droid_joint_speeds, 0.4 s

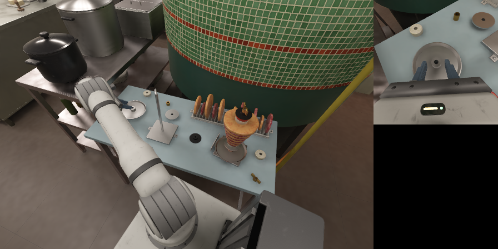R joints 23 73 58 -53 62 -59, 646 -415 841, -26 -66 -70, -93 37 0, 45. Torso joints 560. Base. Head -61 50. Camera -39 83 1587, 31 -56 -77, -88 -48 0

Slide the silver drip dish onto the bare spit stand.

[0.02, 0.04, -0.02, -0.01, -0.02, 0.00, 0.59, -0.001, 0.000, 0.000, 0.000, 0.00, 0.00]
